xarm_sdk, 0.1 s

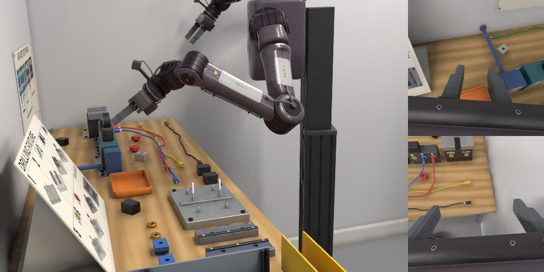R 389 -374 1228, 67 11 -73, 28 -95 11, 110. L 523 417 1058, 81 0 -58, 1 -100 0, 34. Base. Camera 162 1720 1358, 8 -96 -26, -100 -8 -4
right.set_servo_cartesian([388.9, -374.2, 1227.7, 171.5, -42.1, 22.1])
right.set_gripper_position(850)
left.set_servo_cartesian([523.4, 417.1, 1057.9, 179.9, -54.5, 0.3])
left.set_gripper_position(266)
base.move(0.0, 0.0, 0.0)

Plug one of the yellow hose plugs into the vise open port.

right.set_servo_cartesian([385.0, -371.9, 1229.5, 171.2, -42.1, 22.3])
left.set_servo_cartesian([520.1, 418.9, 1058.9, 179.6, -54.7, 0.6])
base.move(-25.9, 7.9, 5.3)
